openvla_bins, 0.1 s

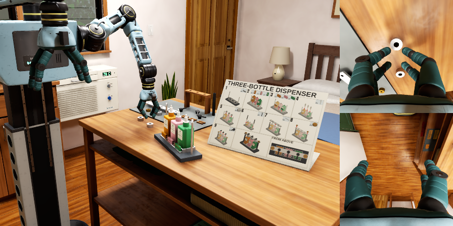R -276 -82 790, -1 95 31, 74 -20 64, 112, tips 19 -66 131, 19 66 131, -19 66 131, -19 -66 131. L -106 8 1564, 0 95 31, -93 11 -36, 21, tips 19 19 131, 19 -19 131, -19 -19 131, -19 19 131. Base. Camera 548, 1 -95 -31

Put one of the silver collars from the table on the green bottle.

128 128 128 128 128 128 255 128 128 128 128 128 128 128 128 128 128 128 128 128 135 130 128 130 129 98 128 128 128 128 128 128 128 128 128 128 128 128 128 128 128
